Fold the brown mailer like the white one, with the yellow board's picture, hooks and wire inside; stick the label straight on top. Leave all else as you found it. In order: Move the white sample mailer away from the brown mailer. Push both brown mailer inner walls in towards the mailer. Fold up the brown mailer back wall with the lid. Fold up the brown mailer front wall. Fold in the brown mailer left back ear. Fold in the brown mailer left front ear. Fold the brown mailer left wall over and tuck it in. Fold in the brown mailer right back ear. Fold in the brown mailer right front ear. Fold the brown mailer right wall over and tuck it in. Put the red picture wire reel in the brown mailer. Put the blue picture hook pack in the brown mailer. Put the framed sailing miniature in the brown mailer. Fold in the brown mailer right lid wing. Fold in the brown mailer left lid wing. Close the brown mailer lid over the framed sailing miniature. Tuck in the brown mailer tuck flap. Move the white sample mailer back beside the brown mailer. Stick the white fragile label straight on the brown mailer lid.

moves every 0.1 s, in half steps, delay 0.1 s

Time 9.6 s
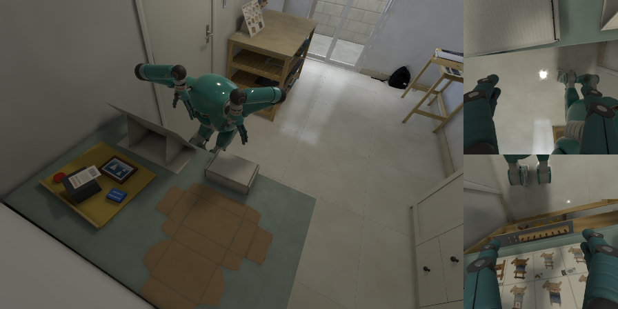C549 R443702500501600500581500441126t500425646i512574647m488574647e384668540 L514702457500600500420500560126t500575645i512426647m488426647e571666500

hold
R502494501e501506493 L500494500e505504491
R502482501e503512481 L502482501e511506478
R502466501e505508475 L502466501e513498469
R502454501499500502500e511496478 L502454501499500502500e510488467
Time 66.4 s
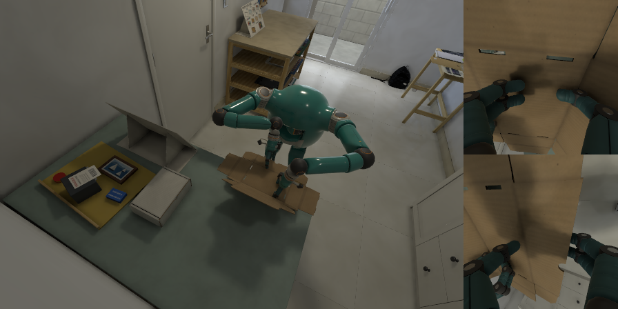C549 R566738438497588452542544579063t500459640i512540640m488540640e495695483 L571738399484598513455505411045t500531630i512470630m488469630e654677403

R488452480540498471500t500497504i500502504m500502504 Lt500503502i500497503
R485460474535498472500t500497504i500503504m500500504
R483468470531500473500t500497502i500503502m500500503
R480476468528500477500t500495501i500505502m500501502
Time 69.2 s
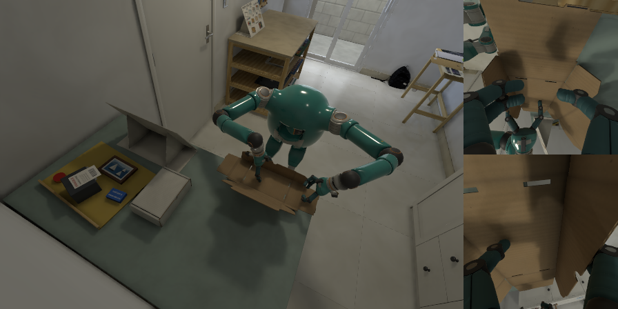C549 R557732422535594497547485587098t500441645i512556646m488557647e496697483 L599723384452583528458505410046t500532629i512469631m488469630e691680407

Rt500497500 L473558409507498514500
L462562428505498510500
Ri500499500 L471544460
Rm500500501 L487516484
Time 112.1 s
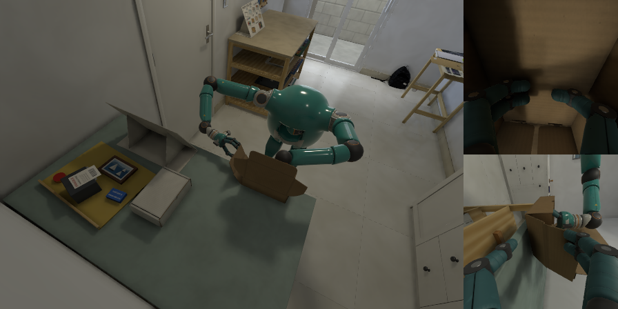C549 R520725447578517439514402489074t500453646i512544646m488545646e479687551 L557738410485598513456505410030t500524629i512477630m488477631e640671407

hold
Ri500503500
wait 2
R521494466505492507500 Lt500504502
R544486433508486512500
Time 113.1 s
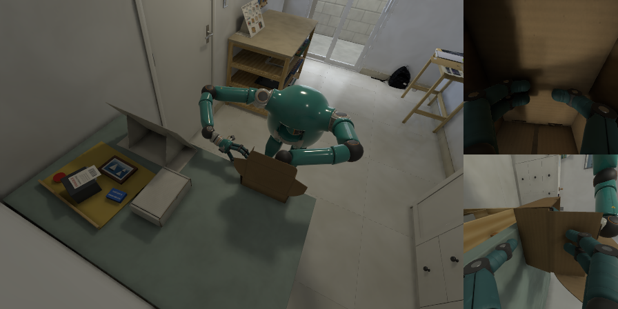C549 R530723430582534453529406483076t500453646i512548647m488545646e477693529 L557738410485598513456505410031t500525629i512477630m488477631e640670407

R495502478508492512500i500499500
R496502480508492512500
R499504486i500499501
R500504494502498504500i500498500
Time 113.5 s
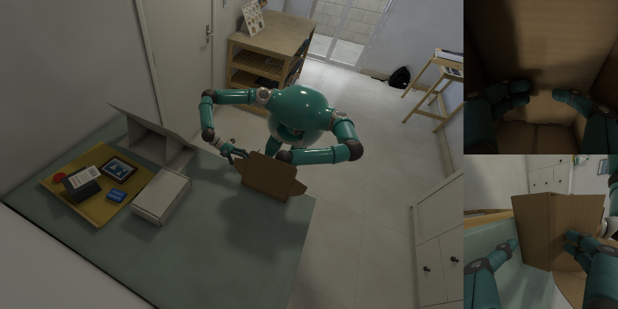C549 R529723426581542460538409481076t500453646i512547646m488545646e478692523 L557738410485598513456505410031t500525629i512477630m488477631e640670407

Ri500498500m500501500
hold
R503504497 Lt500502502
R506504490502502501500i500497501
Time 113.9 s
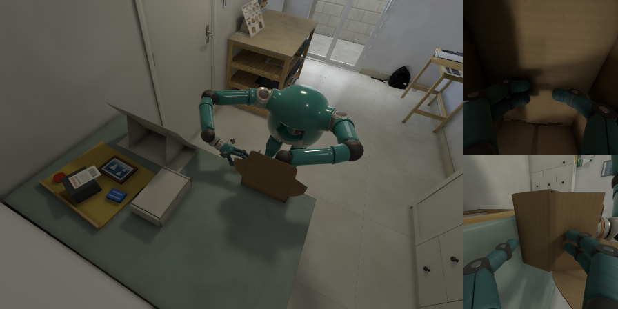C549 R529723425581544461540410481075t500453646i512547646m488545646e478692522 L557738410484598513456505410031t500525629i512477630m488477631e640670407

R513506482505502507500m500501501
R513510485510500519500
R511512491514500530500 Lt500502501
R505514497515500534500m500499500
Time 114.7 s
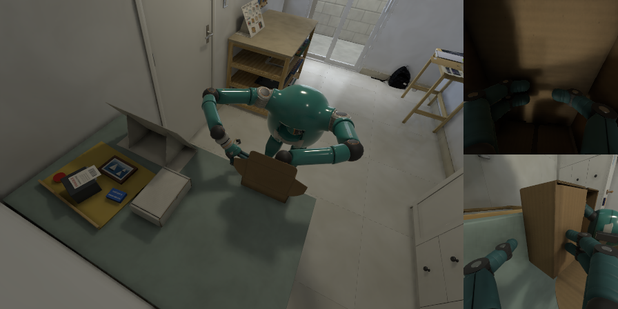C549 R531726422562572469565430469077t500453646i512547647m488547647e480683514 L557738410484598513456505410031t500525629i512477630m488477631e640670407

R496510502m500497500
Ri500496500m500497499
R497508500502500501500i500495500m500496499
hold
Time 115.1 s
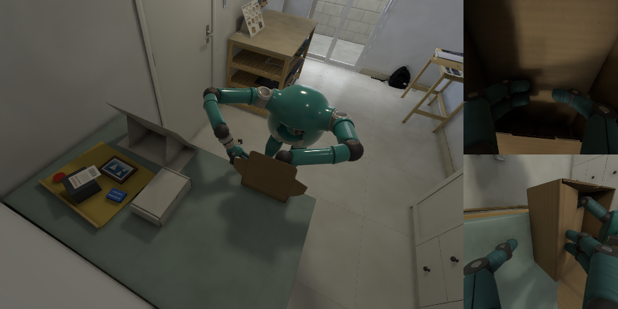C549 R531727423556578472571438466076t500453646i512546647m488547647e481681511 L557738410484598513456505410031t500525629i512477630m488477631e640670407

Rm500497500
R496508502503500503500 Lt500500501
R496508502507500511500
R496510502511500518500
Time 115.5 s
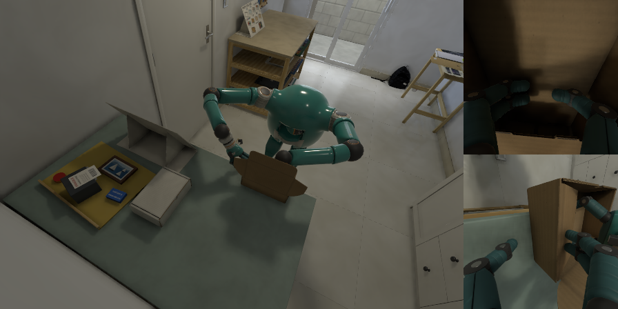C549 R530727423554580473572440466075t500453646i512546646m488546646e482680510 L557738410484598513456505410031t500524629i512477630m488477631e640670407

R496510502508500515500m500497501
hold
Rm500496501
Li500484509
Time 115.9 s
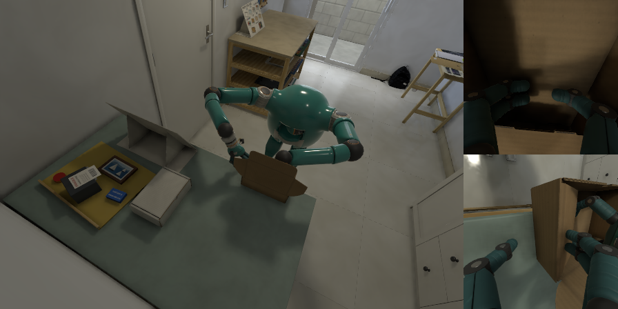C549 R530726423548585476576447464076t500453646i512546646m488546646e483679509 L557738410484598513456505410031t500524629i512477630m488477631e640670407

Ri500494501
hold
hold
R499514502506500505500i500494500
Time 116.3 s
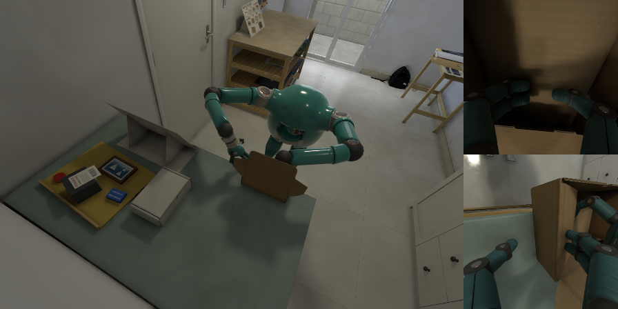C549 R530726423548584476576447464075t500453646i512546647m488546647e483679509 L557738410484598513456505410031t500524629i512477630m488477631e640670407

R496514502508500509500m500495500
R496514502506500508500
R499512502505500510500 Lt500499500
R502496501511502528500
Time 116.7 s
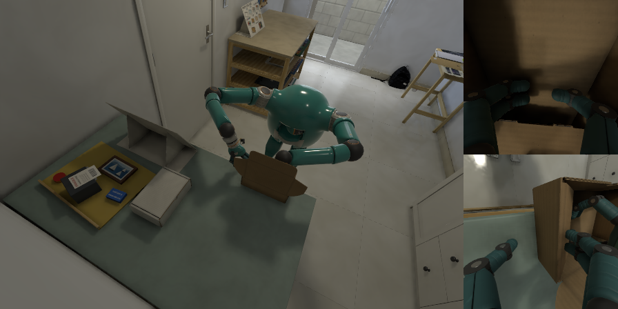C549 R530727423544587478579451462075t500453646i512545646m488546647e483678507 L557738410484598513456505410031t500524629i512477630m488477631e640670407

R503480503517504548500
R504472501519504561500
R504474501517502560500t500502499i500497500m500498500
R503486500512502542500t500503500i500496500m500497500
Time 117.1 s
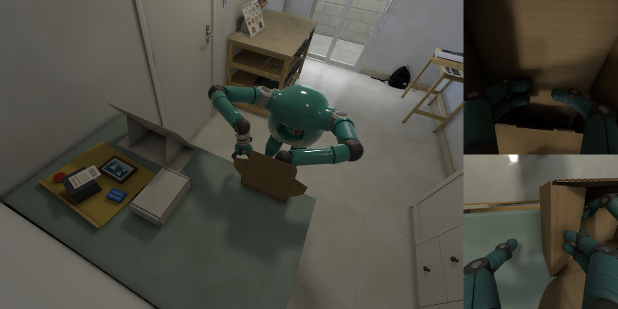C549 R530722423511599487589485457073t500453646i512544647m488543647e489670499 L557738410485598513456505411030t500524629i512477630m488477631e640670407

R501498498504502520500t500505500i500495500m500497500
R501506498500500506500t500506500i500493498m500495498
R503508497500498503500t500506500i500492498m500495498
R504510495499500502500t500505499i500492498
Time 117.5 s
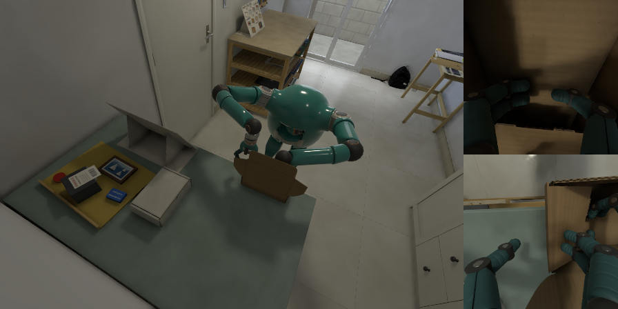C549 R531720423497599490590499456065t500459645i512543646m488539646e495665493 L557738410485598513456505410030t500524629i512477630m488477631e640670407

R504508495499500502500t500505499i500492498m500496498 Lt500501500
R503508497499500502500t500504499i500493498m500496498
R504510495t500504499i500493498
R504510495499498502500t500504499i500493498m500497498
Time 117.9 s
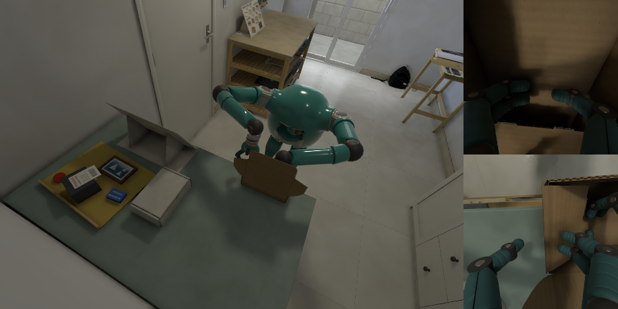C549 R532721422495599489590500456054t500465644i512539643m488534643e495665492 L557738410485598513456505411030t500524629i512477630m488477631e640670407

R503510497t500504499i500494499 Li500484509
R503508497499500502500t500500499i500497499m500500499
R503510497499500502500t500495500i500501500m500504500
R504510495499500502500t500494500 Lt500500501
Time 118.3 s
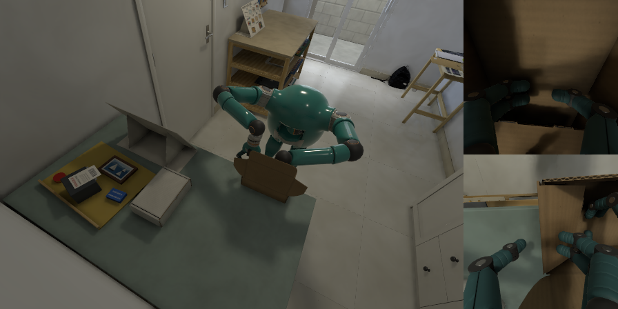C549 R533722421493599487590500456049t500468643i512534641m488533642e496665491 L557738410485598514456505411031t500524629i512477630m488477631e640670407

R504510495499500502500t500496500i500502500m500503500
R505508497499500502500m500501499
R505508497499498502500
R505510497499498502500
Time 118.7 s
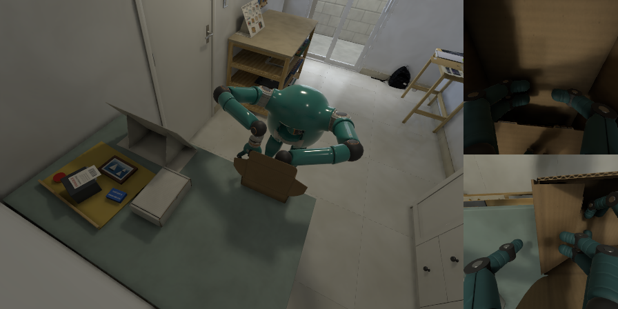C549 R534722421492599486590501456056t500463643i512536641m488536641e496665490 L557738410485598513456505410030t500524629i512477630m488477631e640670407

R505510497499500502500t500501499i500498500m500499499
Rt500502498i500498499m500498499
Rm500499499
Rt500502499i500498499m500499499
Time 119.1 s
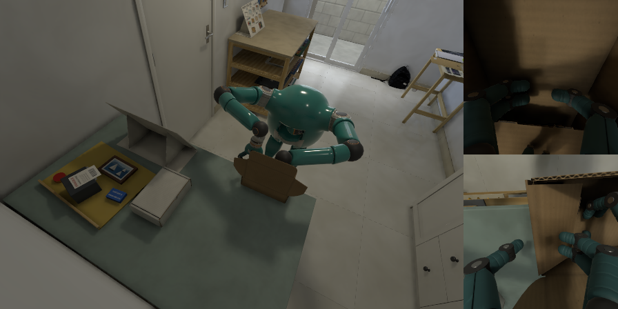C549 R535723420490598485590502456053t500464642i512535640m488534640e497665490 L557738410485598513456505410030t500524629i512477630m488477631e640670407

Rt500502499i500497499m500498499
Rt500503499m500498499
Rt500503499i500496499m500498499
Rt500503498i500495498m500497498
Rt500501498i500496498m500499498
Rt500496499i500499499m500502499
Rt500496499i500499498
Rt500498499m500501499
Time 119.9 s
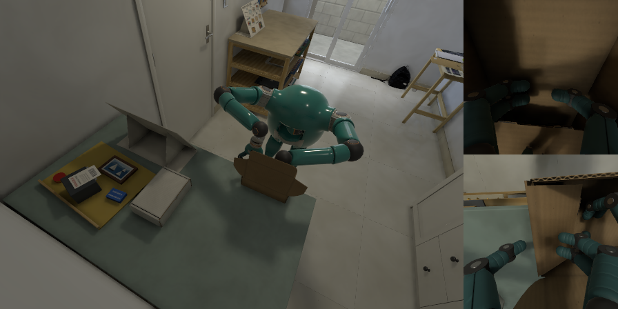C549 R535723420491598485590502456047t500468639i512534638m488531637e497665490 L557738410485598513456505410030t500524629i512477630m488477631e640670407

Rt500501498i500497498m500499498
Rt500503498i500495498m500497498
Rt500504497i500495497m500497497
Rt500504498i500495498m500497498 Lt500501501
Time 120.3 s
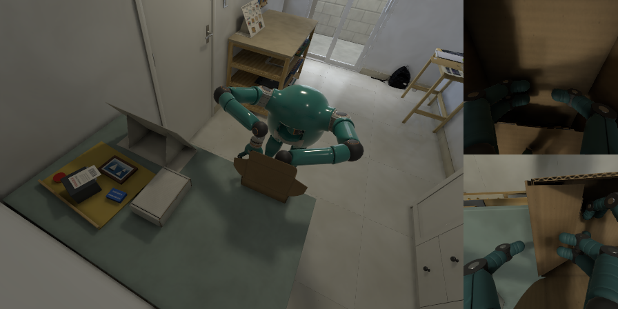C549 R535723420491598485590502456047t500468636i512533636m488531635e497665490 L557738410485598513456505410030t500524629i512477630m488477631e640670407

Rt500503498i500495498m500497498
Rt500503498i500495497m500498498
Rt500503498i500494497m500497498
Rt500505496i500489495m500492495
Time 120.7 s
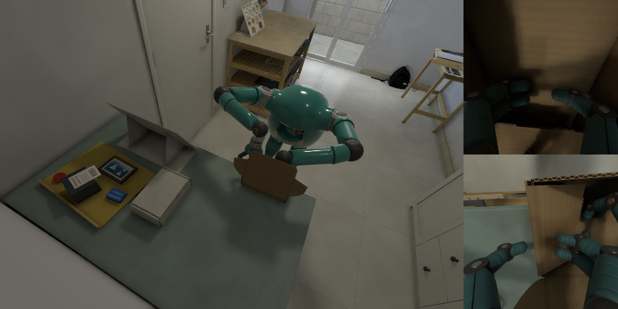C549 R535723420491598485590502456040t500472634i512531633m488528633e497665490 L557738410485598513456505410030t500524629i512477630m488477631e640670407

Rt500510492i500487495m500489495
hold
Rt500506496i500492498
Rt500504499i500494499m500496499
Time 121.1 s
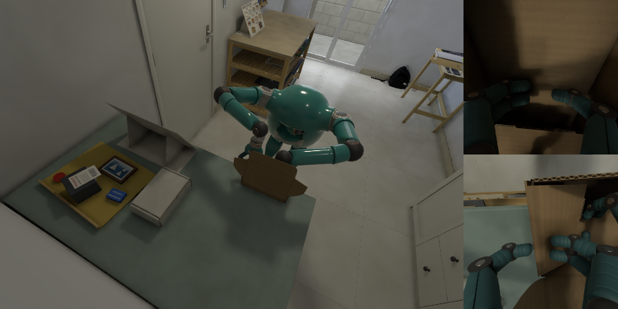C549 R535723420491598485590502456021t500481626i512521628m488518628e497665490 L557738410484598513456505410030t500524629i512477630m488477631e640670407

R498506499497500500500t500504500i500493500m500496500
R504518493492498501500t500493504i500504503m500506503e499500502
R508532488487498502500t500492504i500506504e497506500
R506544487490500502500t500492504i500508505e498510496
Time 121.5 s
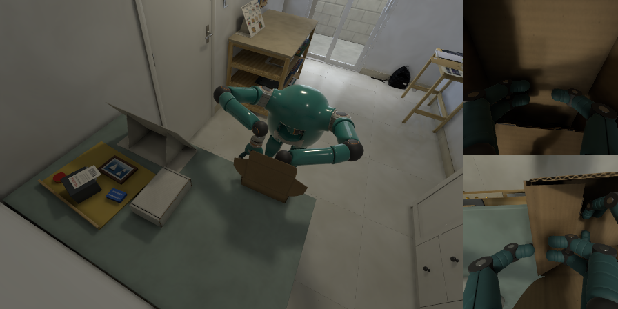C549 R535724420490598482590501456017t500482627i512517627m488515628e497665490 L557738410485598513456505410030t500524629i512477630m488477631e640670407

R499548489t500495503i500507506e497516495
R493546489495500493500i500504504
R492540491495500488500t500504500i500501501m500495501
R494526495t500505498i500498498m500500501
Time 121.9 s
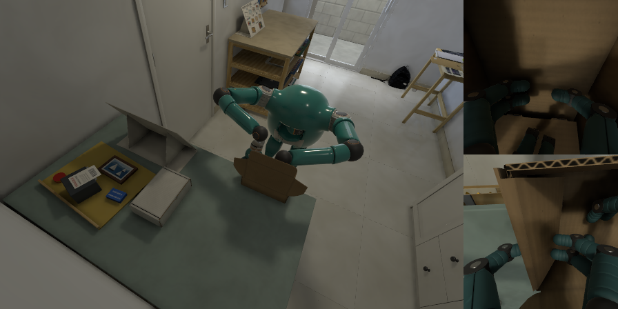C549 R536733417493597477590496456034t500473632i512526633m488522630e495669490 L557738410484598513456505410030t500524629i512477630m488477631e640670407

R496514499498498496500t500508497i500494497m500497499 L502522504
R494508500t500506497i500495497 L502506504
R492504501500500500500i500496498m500496498 L502480504
R493502502500500503500 L506438508
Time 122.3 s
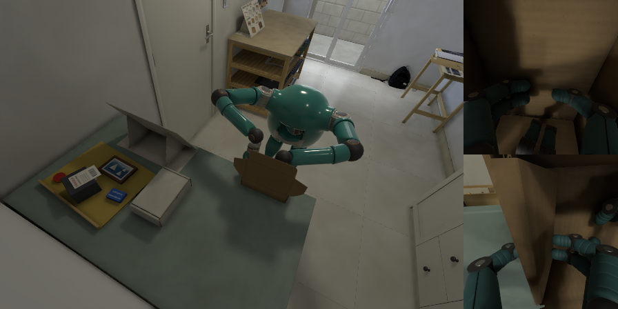C549 R535735417496597475590493457025t500479629i512523631m488521630e494670491 L557737410485598514456506411031t500524630i512476632m488477631e640669407

R495500503i500496499m500496499 L515404507i500497501
R495500503502500501500t500502500m500496498 L533396502502496504500t500499499i500511494
R493500502t500503499i500496499m500495498 L555412491503494508500i500514492
Rt500505499i500496499m500495498 L582438478505490512500
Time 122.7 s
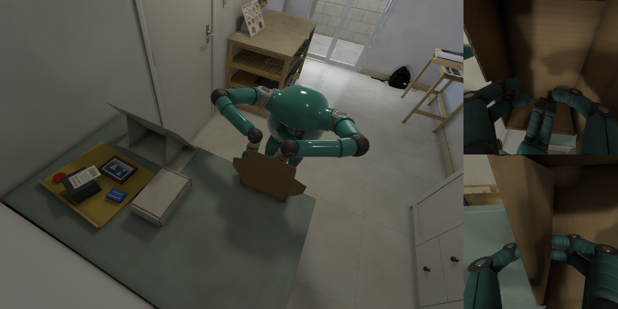C549 R534735418495597476590494457022t500481629i512521630m488519630e493670492 L560721411484598514457505410036t500525630i512466637m488477631e645662409

Rt500505498i500495498 L600460469507488514500i500505497e623492497
Rt500506498i500495498m500494498 L608470466508486515500e631502504
R502502501t500507498i500494498 L608470466508486515500e629510513
Rt500507497m500493497 L606470465510486516500e621512522
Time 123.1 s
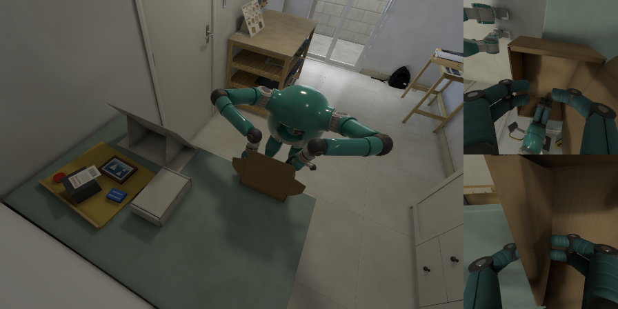C549 R533735418495597476590494457021t500481629i512520630m488519630e493670492 L583709404471594516465505406030t500524629i512476631m488477631e677660409

Rt500508497i500493498m500492497 L597474470508488515500
Ri500492497 L558484481
hold
Rt500510495i500491496m500491495
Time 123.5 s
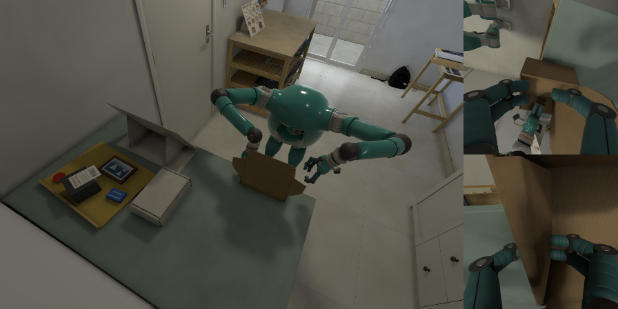C549 R534735418495597476590494457021t500481629i512520630m488519630e493670492 L599704399461590518471507404030t500524629i512477631m488477631e691662413

hold
Rm500490495
hold
Rt500508497i500493497m500492497 L500500500
R500506500498500496500t500502499i500498499m500498499
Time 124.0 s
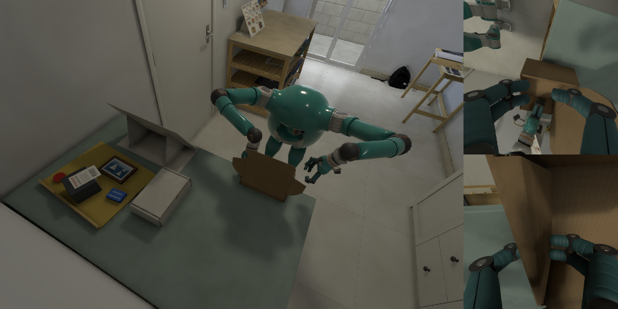C549 R533735418495597476590494457021t500482629i512520630m488519630e493670492 L598704399462591518471507405030t500524629i512477631m488477631e691662413

R501508498495500493500
R500508500498500496500t500509496i500492497m500492497
R500504500502500501500t500515491i500487494m500487494
R500502500503500505500t500517490i500486493m500486493
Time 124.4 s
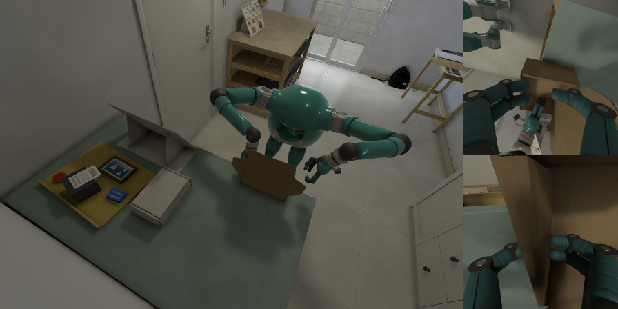C549 R534736418497597474590491457021t500481629i512520630m488519630e492671493 L598704399462591518471507405030t500524629i512477631m488477631e691662413

R497500500502500507500
R497500500502500504500i500486494
Rm500487495
Rt500515491m500488495
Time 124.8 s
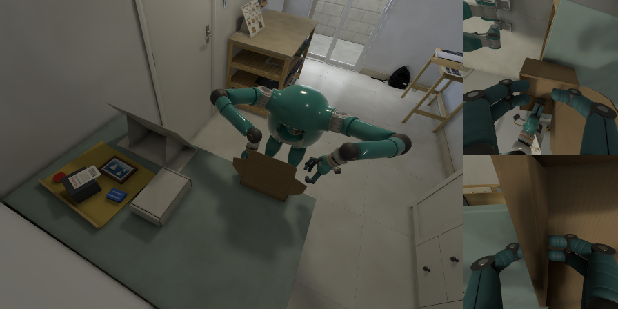C549 R533736418494597476590494457014t500485628i512516628m488516628e493671492 L598704399462591518471507405030t500524629i512477631m488477631e691662413

hold
Rt500514491i500490496m500488495
hold
Rt500512493i500490497m500488496
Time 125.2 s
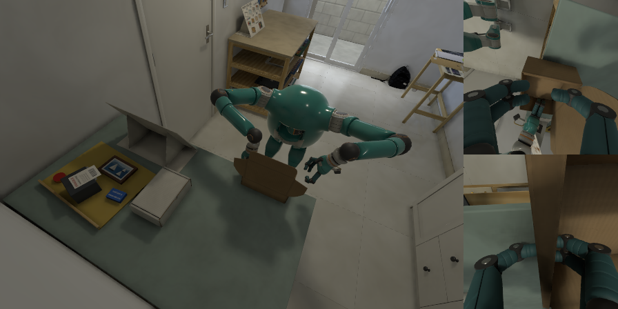C549 R533736418494597476590495457005t500490627i512512627m488512628e493671492 L598704399462591518471507405030t500524629i512477631m488477631e691662413

Rt500513492
R502498501i500489496m500487495
Rt500515491i500489495m500487494
hold
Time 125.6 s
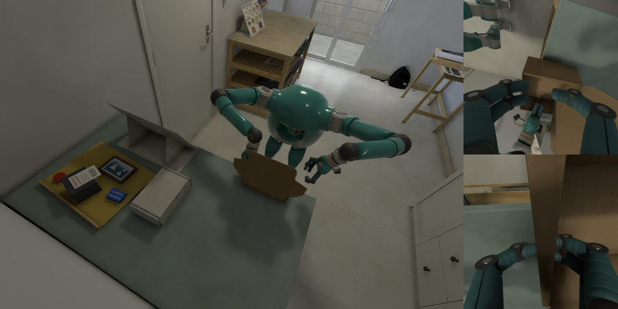C549 R533735418494597476590495457004t500490628i512511629m488511630e493670492 L598704399462591518471507405030t500524629i512477631m488477631e691662413

hold
R501500496t500515489i500488493m500486492
R508500462500502500500
R515500426
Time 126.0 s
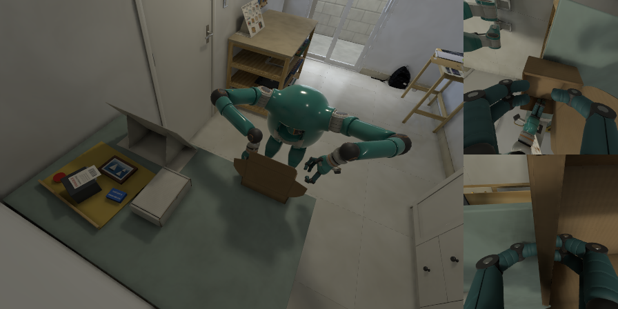C549 R533735417494597476590495456004t500490629i512511630m488511630e493670492 L598704399462591518471507405030t500524629i512477631m488477631e691662413

R520500409
R518498408
R518498408
R517500415
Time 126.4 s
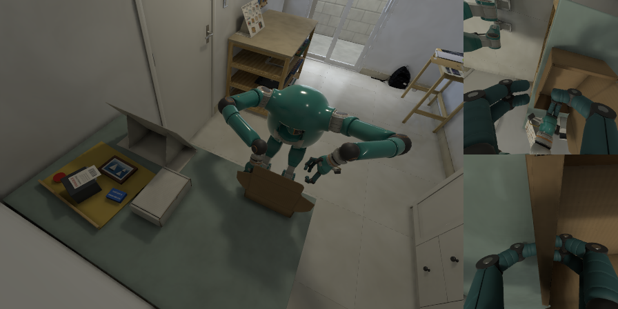C549 R538735395494597477590495456004t500490629i512511630m488511630e507674475 L598704399462591518471507405030t500524629i512477631m488477631e691662413

R511500447497502500500
hold
R498498499
hold
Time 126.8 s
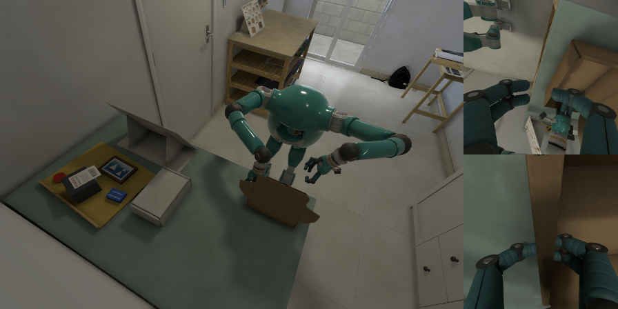C549 R539736388493597476589495455004t500490629i512511630m488511630e512676470 L598704399462591518471507405030t500524629i512477631m488477631e691662413

R500500500500500500500
R500506500
R500510500
R500514500
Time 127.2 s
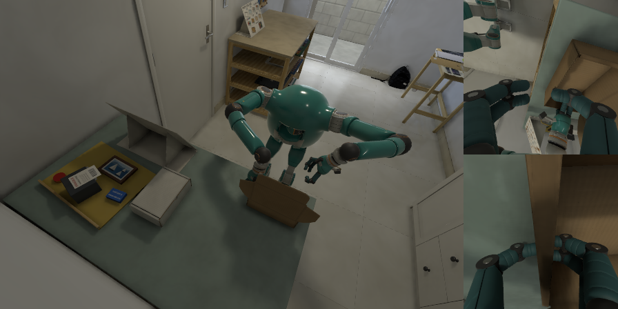C549 R539736388493597476589495455004t500490629i512511630m488511630e512676470 L598704399462591518471507405030t500524629i512477631m488477631e691662413

R500518500
R500518500
Rt500512493i500491496m500489495
Rt500504498i500497499m500496499
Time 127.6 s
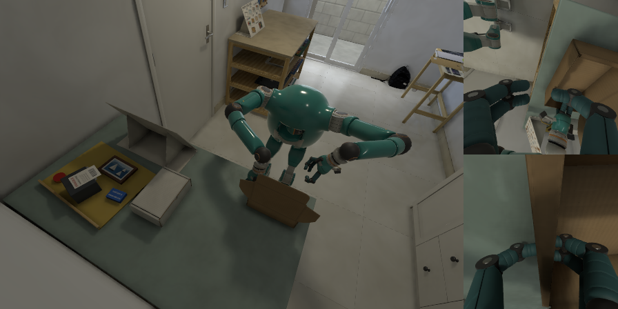C549 R539736388493597475589495455004t500490628i512511629m488511630e512676470 L598704399462591518471507405030t500524629i512477631m488477631e691662413

R500516500t500499500i500501500m500501500
R500514500t500498500i500502500m500502500
R499508502t500499500i500501500m500501500
R502496501t500499500i500502500m500501500
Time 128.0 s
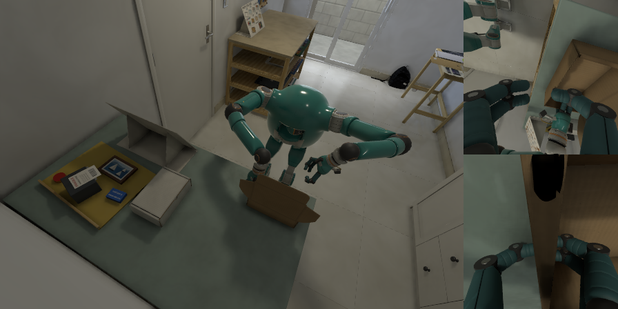C549 R539738388493597476589495455008t500488628i512513630m488513630e512676470 L598704399462591518471507405030t500524629i512477631m488477631e691662413

R503486500498500499500t500495501i500504500m500504500
R504482498t500487502i500510500m500511500
R503482500498502499500t500493501i500504501m500505500
R504484498t500491501i500508501m500508500
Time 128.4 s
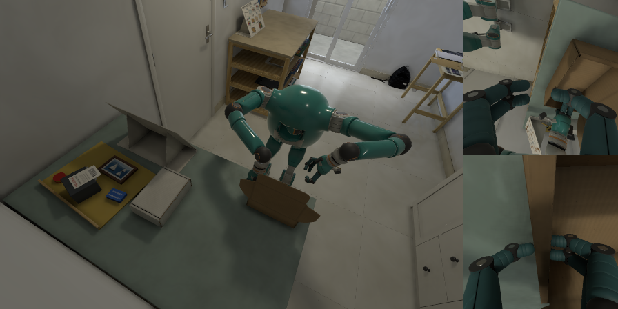C549 R540735388494597475589494455022t500480629i512519630m488519630e512676470 L598704399462591518471507405030t500524629i512477631m488477631e691662413

R504482498t500498500i500502501m500502501
R504482498500500497500t500494501i500506500m500506500
R503484500t500496500m500504500
R500492500
